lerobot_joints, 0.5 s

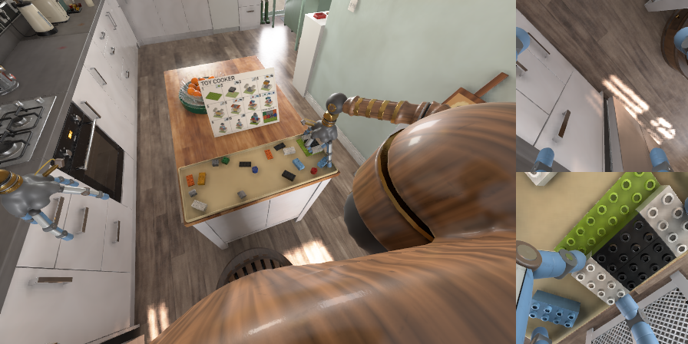R joints 87 85 -111 106 -102 71 -65, 515 -574 35, 0 0 -100, -5 -100 0, 56, tips 0 -38 178, 119 0 176, -1 38 177, -123 0 175. L joints 75 106 -112 109 98 -64 119, 578 505 162, 0 0 -100, 0 -100 0, 195, tips 0 110 179, 110 0 179, 0 -110 179, -110 0 179. Torso joints 437. Camera 94 -25 767, 48 -22 -85, -42 -91 0
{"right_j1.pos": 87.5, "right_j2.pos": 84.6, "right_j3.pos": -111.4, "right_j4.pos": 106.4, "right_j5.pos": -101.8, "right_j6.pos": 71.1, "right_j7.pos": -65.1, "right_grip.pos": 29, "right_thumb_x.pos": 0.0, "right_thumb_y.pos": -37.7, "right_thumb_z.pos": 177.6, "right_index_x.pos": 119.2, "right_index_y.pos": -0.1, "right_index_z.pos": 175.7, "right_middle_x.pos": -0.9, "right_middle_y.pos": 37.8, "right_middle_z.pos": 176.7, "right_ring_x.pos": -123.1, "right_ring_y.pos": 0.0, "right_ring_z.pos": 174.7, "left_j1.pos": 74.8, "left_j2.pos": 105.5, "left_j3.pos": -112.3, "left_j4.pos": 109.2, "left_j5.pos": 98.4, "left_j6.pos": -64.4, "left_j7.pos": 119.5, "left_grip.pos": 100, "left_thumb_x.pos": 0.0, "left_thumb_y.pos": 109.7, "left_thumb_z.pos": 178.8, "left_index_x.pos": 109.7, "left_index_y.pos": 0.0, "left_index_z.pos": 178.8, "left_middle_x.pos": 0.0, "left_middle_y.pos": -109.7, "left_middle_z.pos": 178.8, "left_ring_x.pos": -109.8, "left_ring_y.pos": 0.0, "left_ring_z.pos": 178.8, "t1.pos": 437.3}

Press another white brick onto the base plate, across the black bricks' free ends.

{"right_j1.pos": 87.9, "right_j2.pos": 84.4, "right_j3.pos": -110.7, "right_j4.pos": 106.8, "right_j5.pos": -101.4, "right_j6.pos": 71.9, "right_j7.pos": -64.9, "right_grip.pos": 22, "right_thumb_x.pos": 0.0, "right_thumb_y.pos": -38.9, "right_thumb_z.pos": 177.7, "right_index_x.pos": 118.2, "right_index_y.pos": -0.1, "right_index_z.pos": 175.7, "right_middle_x.pos": -0.8, "right_middle_y.pos": 36.9, "right_middle_z.pos": 177.1, "right_ring_x.pos": -124.3, "right_ring_y.pos": 0.0, "right_ring_z.pos": 174.6, "left_j1.pos": 75.0, "left_j2.pos": 105.8, "left_j3.pos": -112.1, "left_j4.pos": 109.5, "left_j5.pos": 98.6, "left_j6.pos": -64.4, "left_j7.pos": 119.4, "left_grip.pos": 100, "left_thumb_x.pos": 0.0, "left_thumb_y.pos": 109.7, "left_thumb_z.pos": 178.8, "left_index_x.pos": 109.7, "left_index_y.pos": 0.0, "left_index_z.pos": 178.8, "left_middle_x.pos": 0.0, "left_middle_y.pos": -109.7, "left_middle_z.pos": 178.9, "left_ring_x.pos": -109.8, "left_ring_y.pos": 0.0, "left_ring_z.pos": 178.8, "t1.pos": 435.1}
